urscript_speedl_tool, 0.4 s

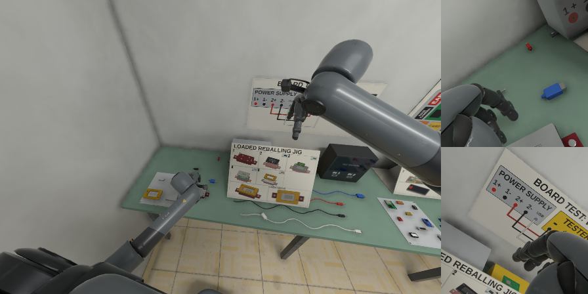R 241 267 414, 0 100 0, 29 0 96, 96, tips 17 -13 122, 29 106 124, 6 107 125, -18 107 121. L -129 685 454, 4 100 -1, 1 -1 -100, 53, tips 16 -1 120, 28 -95 123, 6 -46 96, -13 -41 67. Base. Camera 742, 0 66 75, 100 0 0

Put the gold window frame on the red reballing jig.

speedl(in_tool([0.000, 0.000, 0.000, 0.00, 0.00, 0.00]), a=5) # right
rq_move(0) # right
set_thumb([0.000, 0.000, 0.000]) # right
set_index([0.000, 0.000, 0.000]) # right
set_middle([0.000, 0.000, 0.000]) # right
set_ring([0.000, 0.000, 0.000]) # right
speedl(in_tool([0.000, 0.000, 0.000, 0.00, 0.00, 0.00]), a=5) # left
rq_move(0) # left
set_thumb([0.000, 0.015, -0.001]) # left
set_index([0.001, -0.009, 0.000]) # left
set_middle([0.000, -0.100, 0.020]) # left
set_ring([0.000, 0.000, 0.000]) # left
set_base([0.000, 0.000, 0.000])
